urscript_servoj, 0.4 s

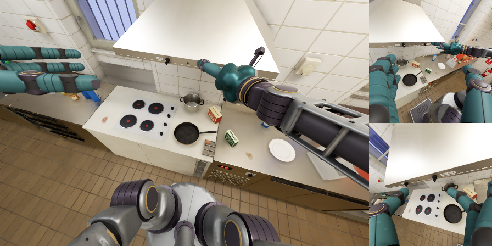R joints -8 -16 20 137 84 -3 27, 579 21 1760, 81 45 -38, 23 -83 -50, 121, tips 0 -84 232, 37 164 206, 0 66 235, -37 164 207. L joints 17 -46 -25 111 36 88 28, 258 368 1913, 72 -60 -34, -52 -80 31, 202, tips 0 120 232, 37 -117 234, 0 -117 234, -37 -117 234. Torso joints 438. Camera 41 20 2128, 54 15 -83, 27 -96 0
servoj([-0.1390, -0.2834, 0.3445, 2.3940, 1.4638, -0.0580, 0.4723]) # right
rq_move(102) # right
set_thumb([0.000, -0.084, 0.232]) # right
set_index([0.037, 0.164, 0.206]) # right
set_middle([0.000, 0.066, 0.235]) # right
set_ring([-0.037, 0.164, 0.207]) # right
servoj([0.2987, -0.8101, -0.4345, 1.9420, 0.6201, 1.5392, 0.4811]) # left
rq_move(0) # left
set_thumb([0.000, 0.120, 0.232]) # left
set_index([0.037, -0.117, 0.234]) # left
set_middle([0.000, -0.117, 0.234]) # left
set_ring([-0.037, -0.117, 0.234]) # left
set_torso([0.438])

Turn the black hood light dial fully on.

servoj([-0.2466, -0.0274, 0.4769, 2.2348, 1.8010, -0.4120, 0.2635]) # right
rq_move(144) # right
set_thumb([0.000, -0.068, 0.232]) # right
set_index([0.037, 0.164, 0.207]) # right
set_middle([0.000, 0.046, 0.235]) # right
servoj([0.2959, -0.8075, -0.4373, 1.9398, 0.6199, 1.5422, 0.4800]) # left
